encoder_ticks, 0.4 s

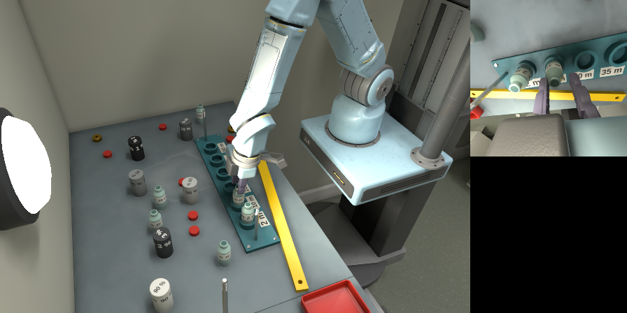R joints -16 33 0 126 -11 14 20, 475 117 88, 14 2 -99, 0 -100 -2, 30. Torso joints 501. Camera 710 698 736, -27 -71 -65, -94 35 0
1866,2429,2053,3485,1924,2209,2272,30,501

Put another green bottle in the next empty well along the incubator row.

1896,2412,2073,3449,1912,2276,2235,30,501
